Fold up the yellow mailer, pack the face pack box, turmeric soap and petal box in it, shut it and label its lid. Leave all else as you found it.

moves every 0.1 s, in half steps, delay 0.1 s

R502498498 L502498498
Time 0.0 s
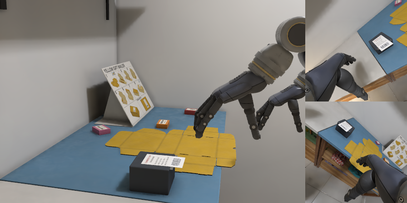C511 R596568492500600500402500521096t515488623i521606624m504606625r487607622l472604602e657577459 L536548417500600500598500479096t515512623i521394624m504394625r487393622l472396602e614551399

B500498500
B501493500
B502486500
B503479499
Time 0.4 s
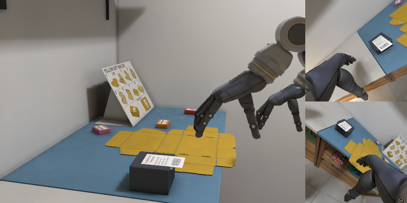C511 R596568494500600500402500521096t515488623i521606624m504606625r487607622l472604602e657577463 L536548419500600500598500479096t515512623i521394624m504394625r487393622l472396602e614551402

B503472499
L503500504 B504465499
B505459499
B506455498
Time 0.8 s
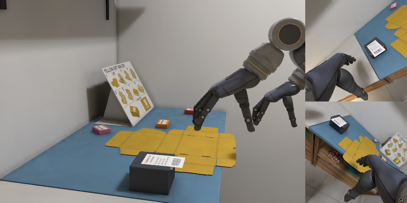C511 R598568510500600500402500521096t515488623i521606624m504606625r487607622l472604602e659577478 L538548435500600500598500479096t515512623i521394624m504394625r487393622l472396602e616551417

B506450498
B507446498
B507442498
B507440498
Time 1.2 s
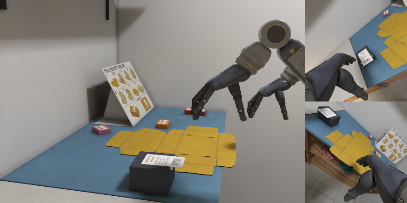C511 R601568535500600500402500522096t515488623i521606624m504606625r487607622l472604602e661577502 L540548460500600500598500478096t515512623i521394624m504394625r487393622l472396602e618551441

B507438498
B508436498
B508436498
B508437498
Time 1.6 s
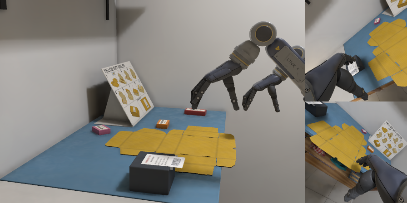C511 R604568564500600500403500522096t515488623i521606624m504606625r487607622l472604602e665577530 L543548489500600500597500477096t515512623i521394624m504394625r487393622l472396602e621551470

B508438498
B507440498
B507442498
B507446498
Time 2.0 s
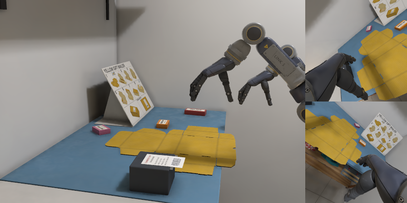C511 R608568591500600500403500523096t515488623i521606624m504606625r487607622l472604602e668577557 L546548517500600500597500477096t515512623i521394624m504394625r487393622l472396602e624551497

B506450499
B505455499
B505460499
B505467499
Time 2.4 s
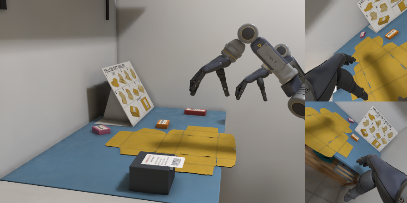C511 R610568612500600500403500523096t515488623i521606624m504606625r487607622l472604602e671577577 L549548538500600499597500476096t515512623i521394624m504394625r487393622l472396602e626551518

B504473499
B502479499
B501486499
B501493500
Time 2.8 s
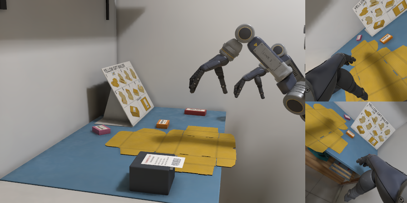C511 R612568622500600499403500524096t515488623i521606624m504606625r487607622l472604602e672577587 L550548548500600499597500476096t515512623i521394624m504394625r487393622l472396602e627551528

hold
hold
hold
hold
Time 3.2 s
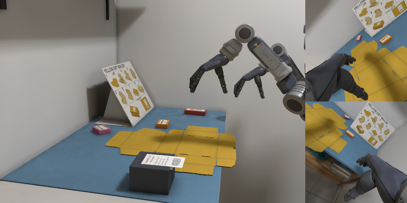C511 R612568622500600500403500523096t515488623i521606624m504606625r487607622l472604602e672577588 L550548548500600500597500476096t515512623i521394624m504394625r487393622l472396602e627551528

hold
hold
hold
hold
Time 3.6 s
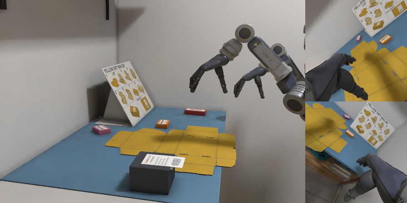C511 R612568622500600500403500524096t515488623i521606624m504606625r487607622l472604602e672577588 L550548548500600500597500476096t515512623i521394624m504394625r487393622l472396602e627551528

R502500498 L502500498
R502508498e500510500 L502508498e500508500
R502522498e500524502 L502522498e500524500
R502536498e500536502 L502536498e500536500
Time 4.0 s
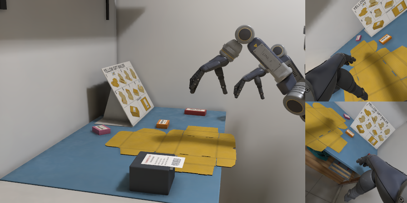C511 R612571622500600500403500524096t515488623i521606624m504606625r487607622l472604602e672579587 L550551548500600500597500476096t515512623i521394624m504394625r487393622l472396602e627554528

R502546498e497544492 L502546498e502544498
R502550498e496546484 L502552498e501548494
R501544496e499542492 L501544496e499544496
R502540498e500540498 L501540496e500540500
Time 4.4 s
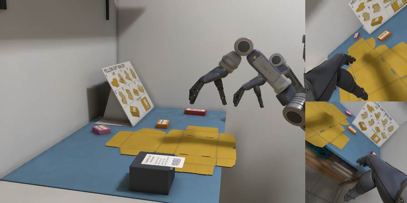C511 R612581622500600500403500524096t515488623i521606624m504606625r487607622l472604602e671589585 L550562548500600500597500476096t515512623i521394624m504394625r487393622l472396602e628564528

R502538498e501540504 L502538498e500538502
R500540498e500540502 L502540498e500540500
R500538498e501540504 L502538498e498540500
R502536498e501540504 L502538498e498540500
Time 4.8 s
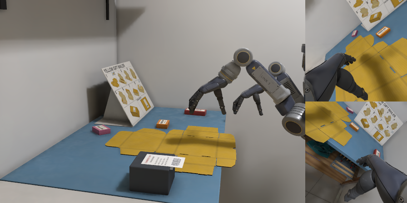C511 R612591622500600500403500524096t515488623i521606624m504606625r487607622l472604602e671598585 L550571548500600500597500476096t515512623i521394624m504394625r487393622l472396602e628573528

R502532498e502538512 L502532498e496536503
R502520498e505530521 L502520498e495526507
R502506498e505514518
L502500498
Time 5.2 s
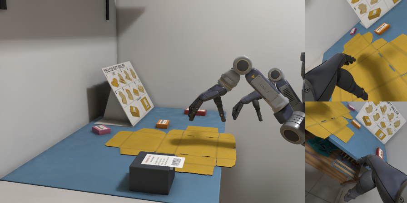C511 R612595622500600500403500524096t515488623i521606624m504606625r487607622l472604602e672604588 L550576548500600500597500476096t515512623i521394624m504394625r487393622l472396602e627579529

hold
hold
hold
hold
L498496498
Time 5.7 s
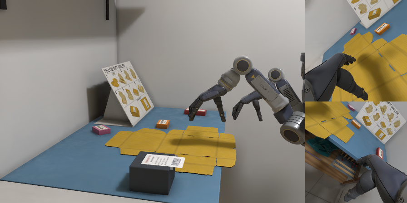C511 R612595622500600500403500524096t515488623i521606624m504606625r487607622l472604602e672604588 L550576548500600500597500476096t515512623i521394624m504394625r487393622l472396602e627579528

L492492499502500502500
L486484500505500505500e481502495
L480478499507500507500e470504490
L473472498507500507500e464502489
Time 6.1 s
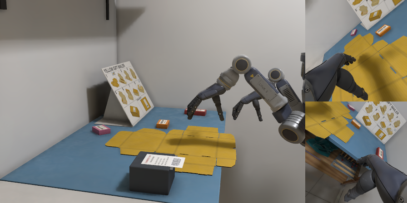C511 R612595622500600500403500524096t515488623i521606624m504606625r487607622l472604602e672604588 L547573549498600502597503476096t515512623i521394624m504394625r487393622l472396602e623579528

L469466498509500509500e458500488
L465462495510502511500e451502483
L461460493510502513500e444502476
L460458492510502513500e441500470
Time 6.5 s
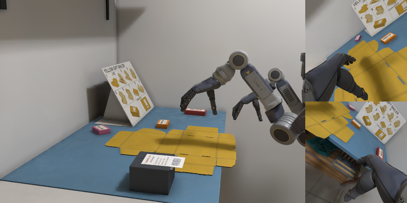C511 R612595622500600500403500524096t515488623i521606624m504606625r487607622l472604602e672604588 L539566549490599508596511476096t515512623i521394624m504394625r487393622l472396602e612579524

L460460488508504513500e438500462
L459464484506504511500e435500455
L461468479505504509500e434500449
L462474477503504510500e435500441
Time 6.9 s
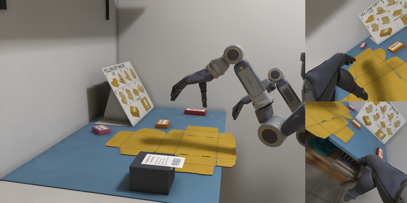C511 R612595622500600500403500524096t515488623i521606624m504606625r487607622l472604602e672604588 L530557547482597513594521474096t515512623i521394624m504394625r487393622l472396602e598578514

L464484473499504508500e438500432
L467496468497504505500e443498425
L470506462496504499500e448496421
L474516457493504497500e456496417
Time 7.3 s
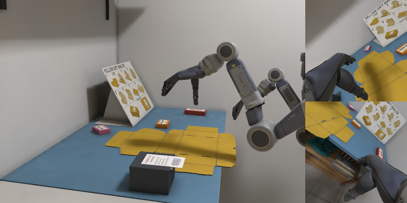C511 R612595622500600500403500524096t515488623i521606624m504606625r487607622l472604602e672604588 L522555541478597512592525471096t515512623i521394624m504394625r487393622l472396602e585578498

L477528453493502493500e464498414
L480538448492500489500e471496411
L486544441492500487500e477494412
L489550439492498485500e486496415
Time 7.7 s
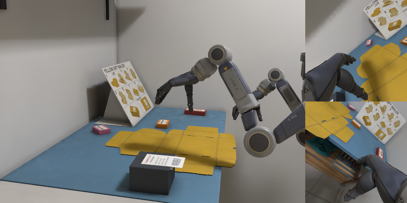C511 R612595622500600500403500524096t515488623i521606624m504606625r487607622l472604602e672604588 L517562530485599506593516468096t515512623i521394624m504394625r487393622l472396602e578577479

L495554438492496483500e492494418
L499554437493496481500e499494423
L503554439493496481500e502494431
L508552442493494481500e505494439
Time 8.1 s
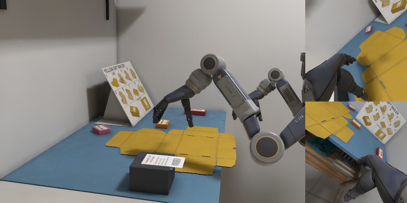C511 R612595622500600500403500524096t515488623i521606624m504606625r487607622l472604602e672604588 L516575516498600500596502470096t515512623i521394624m504394625r487393622l472396602e578576461

L510546446495494482500e508494446
L511540452498494484500e509496452
L510534460498494486500e509496462
L510526470498496488500e506496473
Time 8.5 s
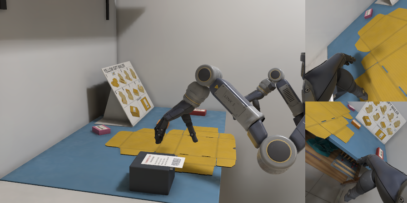C511 R612595622500600500403500524096t515488623i521606624m504606625r487607622l472604602e672604588 L518585504511599497596488475096t515512623i521394624m504394625r487393622l472396602e580575451

L509518479499498492500e505496481
L506508487499498496500e503498490
L503502493
hold
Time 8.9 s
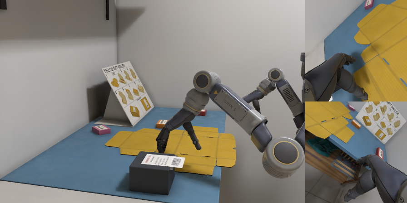C511 R612595622500600500403500524096t515488623i521606624m504606625r487607622l472604602e672604588 L520589500517599496596483477096t515512623i521394624m504394625r487393622l472396602e581575448

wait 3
L502498500
L504496499
hold
hold
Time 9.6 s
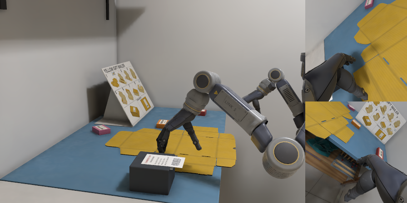C511 R612595622500600500403500524096t515488623i521606624m504606625r487607622l472604602e672604588 L520588500517599496596483477096t515512623i521394624m504394625r487393622l472396602e581575448

hold
R502472500 L500524500
R500448498 L498546500498500498500
R485456496500500498500 L500534500
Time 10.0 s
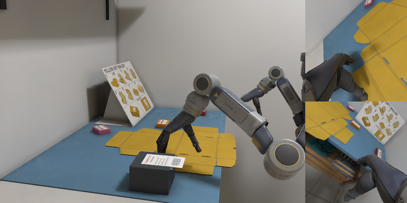C511 R612590622500600500403500524096t515488623i521606624m504606625r487607622l472604602e673602597 L520594500517598496596482477096t515512623i521394624m504394625r487393622l472396602e583577448

R465476493497500494500 L500510500
R433488485496500488500e475456591
R404494477496500484500e464434614
R387498474496500484500e444412619
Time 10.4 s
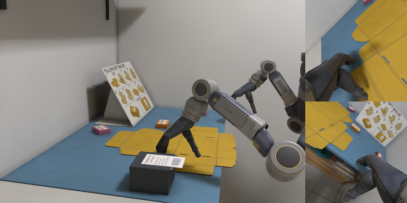C511 R598586619509600498403509523096t515488623i521606624m504606625r487607622l472604602e668591618 L520595500517598495596482477096t515512623i521394624m504394625r487393622l472396602e583578448

R381500471496500486500e414418591
R378500467499500492500e394438549
R379500461500500498500e391456518
R385500456500500500500e397464499
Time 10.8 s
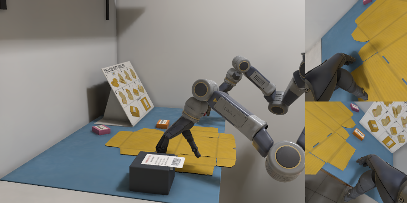C511 R571586612518598496404518523096t515488623i521606624m504606625r487607622l472604602e646576632 L519595501517598495596482477096t515512623i521394624m504394625r487393622l472396602e583578448

R391504457e407468487
R409510471e429476484
R428520488
R450536501
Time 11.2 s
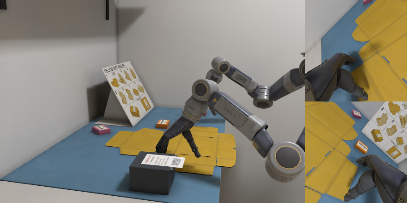C511 R550588605518598496404518523096t515488623i521606624m504606625r487607622l472604602e629570629 L520595500517598495596482477096t515512623i521394624m504394625r487393622l472396602e583578448

R469546507
R485534506
hold
hold
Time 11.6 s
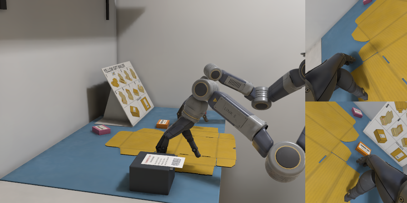C511 R545595606517598496404518523096t515488623i521606624m504606625r487607622l472604602e629572627 L520595500517598495596482477096t515512623i521394624m504394625r487393622l472396602e583578448

hold
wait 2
R504498499
hold
hold
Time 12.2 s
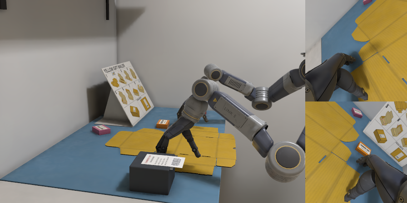C511 R545595606517598496404517523096t515488623i521606624m504606625r487607622l472604602e629572627 L520595500517598495596482477096t515512623i521394624m504394625r487393622l472396602e583578448

hold
R502500498 L502502500
R502506498 L504506499
R504508499 L504508499
R504508499 L504508499
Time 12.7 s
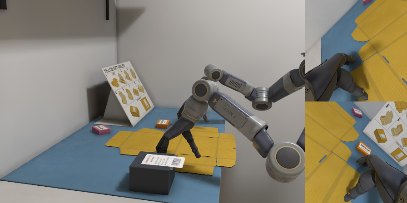C511 R545596606517598496404517523096t515488623i521606624m504606625r487607622l472604602e630573626 L520596501517598495596482477096t515512623i521394624m504394625r487393622l472396602e584579448

R504510499 L504508497
R504510499 L502510498
R504508499 L502510500
R504508497 L504510499
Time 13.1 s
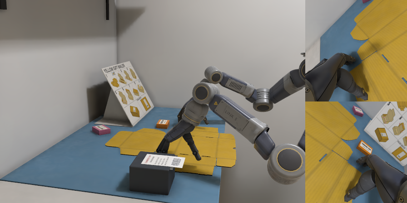C511 R546598606517598496404517523096t515488623i521606624m504606625r487607622l472604602e631574626 L520598500517598495596482477096t515512623i521394624m504394625r487393622l472396602e585580448

R504512497 L504512499
R500500500500500500500 L500500500500500500500
R500498500 L500498500
hold
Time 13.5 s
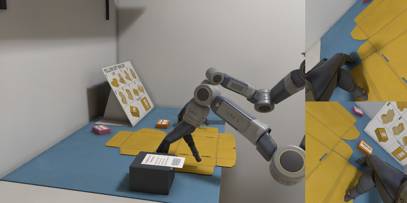C511 R546598606516599496404516523096t515488623i521606624m504607625r487607622l472604602e631575626 L520598500516599496596484477096t515512623i521394624m504394625r487393622l472396602e586581448

hold
hold
hold
R521500493500500498500 L521500495500502498500
R541500488 L541502490
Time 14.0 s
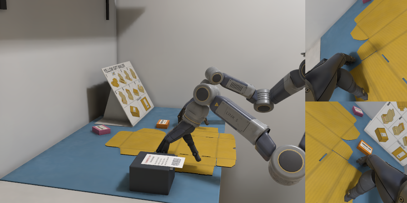C511 R546598606516599496404517523096t515488623i521606624m504607625r487607622l472604602e632575626 L520598500516599495596483477096t515512623i521394624m504393625r487393622l472396602e586581447

R553500486 L551502489
R553500488498502498500m500498501 L553502486m500502501
R545500490 L545502488
R535500491 L535502491
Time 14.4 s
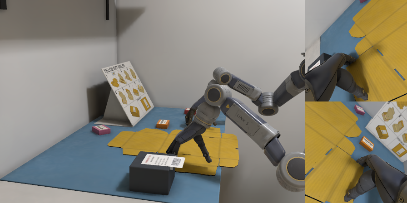C511 R557598603516599495404517524096t515488623i521606624m504607625r487607622l472604602e639580625 L531598498516599495596483477096t515512623i521394624m504392625r487393622l472396602e593586446

R531502492 L527502492m500503501
R527502492m500498500e516504502 L523502495
R518500495m500497500 L516502496m500504501
R508500499 L508502499
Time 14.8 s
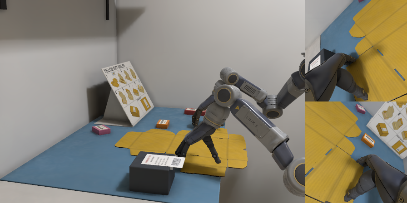C511 R563598602516599496404517524096t515488623i521606624m504607625r487607622l472604602e642581625 L536598496516599495596483476096t515512623i521394624m504392625r487393622l472396602e596588445

hold
Lm500504500
L502500500
R494494501 L492494501500502498500
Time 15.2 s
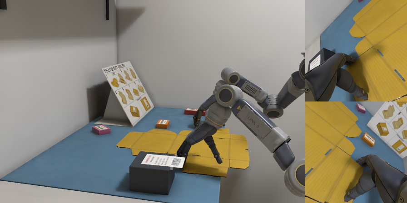C511 R563598602517598495405517524096t515488623i521606624m504606625r487607622l472604602e642581625 L536598497516599495596483476096t515512623i521394624m504394625r487393622l472396602e596588445

R486488504 L482488503m500503501
R484494504m500501500 L482494505m500499500
R488502502 L488504504m500498500
R498506500 L498508500
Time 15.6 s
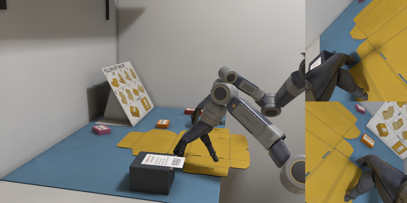C511 R560598602517598495405518524096t515488623i521606624m504606625r487607622l472604602e640580626 L533598497517598495595482476096t515512623i521394624m504395625r487393622l472396602e593586446

R508506497 L508506497
R514504496 L514504496m500499500
R516502496 L516504496
R514502496 L518504495e507502493
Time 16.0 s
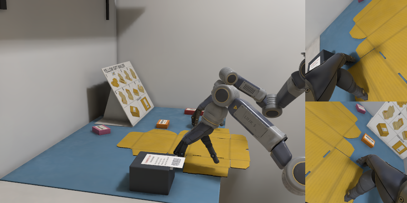C511 R562598602517599496404517524096t515488623i521606624m504608625r487607622l472604602e642581625 L535598497516599495596483476096t515512623i521394624m504391625r487393622l472396602e595587445

R512502496 L516504496m500503501
L512502496
R504502499m500497501 Lm500505501
R504502499
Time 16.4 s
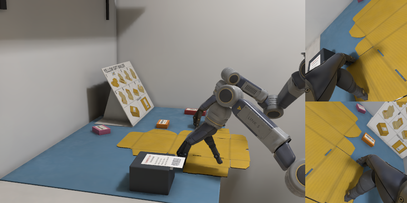C511 R563598602516599496404517524096t515488623i521606624m504608625r487607622l472604602e642582625 L536598496516599495596483476096t515512623i521394624m504392625r487393622l472396602e596588444

hold
R504498497t500504501i500496501m500493501r500496500l500497502 L498500500m500504501
R506478497i500495501r500495500 L479480505
R507460495500498500500t500505501i500495501m500500501r500495500l500497502 L456460514
R510468472501494506500t500506502i500497501m500501500r500497500l500498501 L434460532503500504500m500499500
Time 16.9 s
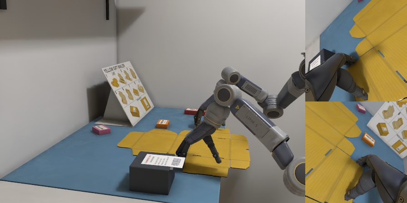C511 R564595601517598496404517524095t515492624i521601625m504602626r488602622l472602604e641580626 L533595497517598495595483476096t515512623i521394624m504396626r487393622l472396602e590583445

R516486443500486512500t500512502i500494501m500498500l500498501e505510493 L422474551503500508500m500498500
R520496412501478520500t500501500i500499500m500497499e512524482 L417484570504498514500
R518500388502472526500t500497499m500496499e510532470 L415488585505498518500
R514500375500468528500t500501500i500499500m500499500e507534465 L416492589505500520500
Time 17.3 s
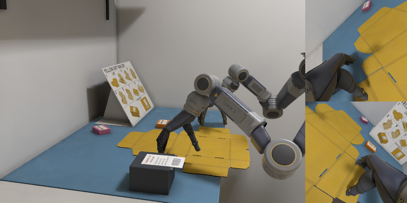C511 R567592583502600498400503508087t515497625i521598626m504601625r488600622l472600605e643585622 L513590513509600498597490476096t515512623i521394624m504394626r487393622l472396602e578574455

R514500375500466528500t500497499i500501499m500499500e505530465 L411494587505500520500
R514500387500470526500e504526469 L404492576505500518500
R513500407499476522500i500502500e501520476 L400490561504500514500
R509500438500484514500 L409488541
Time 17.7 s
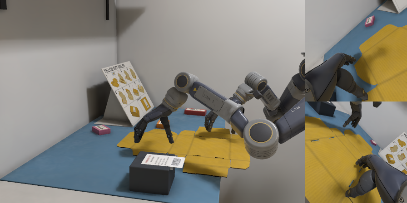C511 R569592561485599497402485488089t515495624i521599625m504600625r488600622l472600605e643590615 L494589528500600500597500475096t515512623i521394624m504394626r487393622l472396602e569563470

R505500465499490508500 L429486524
R504500483 L461490510
L488496500
hold
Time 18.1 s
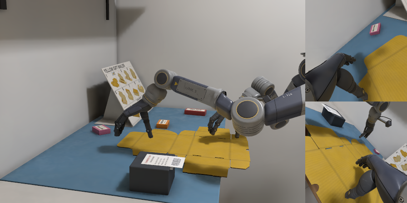C511 R569593554480598496404479482090t515494624i521599626m504600625r488600622l472600605e643591614 L481587533498600501597502475096t515512623i521394624m504394626r487393622l472396602e566555478

hold
hold
hold
hold
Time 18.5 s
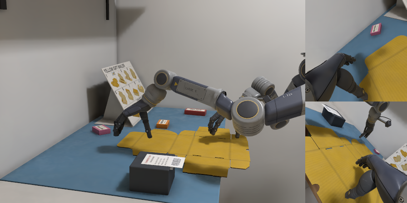C511 R569593554480598496404480482090t515494624i521599626m504600625r488600622l472600605e643591614 L481587533497600501597503475096t515512623i521394624m504394626r487393622l472396602e567556477

R500500502
hold
R502500500
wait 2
Lt515512495m500512501r500508501l500508504
Lt514519491i501510503m500515501r499515503l497512506
